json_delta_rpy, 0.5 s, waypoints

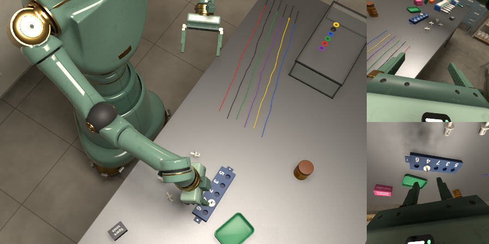R 679 -194 111, 37 24 -90, -55 84 0, 44. L 341 173 126, 51 -71 -48, -81 -58 -1, 110. Camera 828 -529 1376, -26 33 -91, 75 66 3

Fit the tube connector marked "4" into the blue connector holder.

{"right": {"position": {"x": -8.1, "y": -5.6, "z": 31.0}, "rotation": {"roll": 0.0, "pitch": 0.3, "yaw": 0.1}}, "left": {"position": {"x": 0.1, "y": 0.0, "z": 0.0}}}
